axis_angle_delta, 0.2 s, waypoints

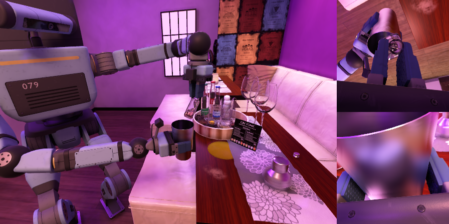R 614 353 866, 40 91 0, 91 -40 0, 75. L 609 424 1035, 0 -7 -100, 99 15 -1, 15. Camera 1031 -7 1207, -76 54 -37, 60 80 -6

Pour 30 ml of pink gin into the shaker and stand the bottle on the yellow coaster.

right position: 0.0 0.0 0.0; rotation: 0.23 0.93 -0.28 0.1; gripper: 6.5
left position: 2.5 6.9 -6.9; rotation: 0.97 0.20 0.13 26.6; gripper: 0.0
